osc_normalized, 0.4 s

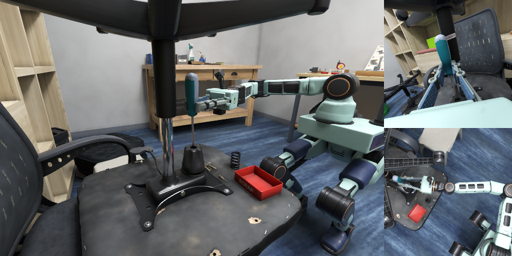R 704 -36 780, 90 43 2, 43 -90 2, 21. Base. Camera 942 390 886, -45 -83 -33, -88 47 0

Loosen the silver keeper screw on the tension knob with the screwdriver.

[-0.004, 0.016, 0.018, 0.005, 0.000, -0.774, 1.00, 0.000, 0.000, 0.000]
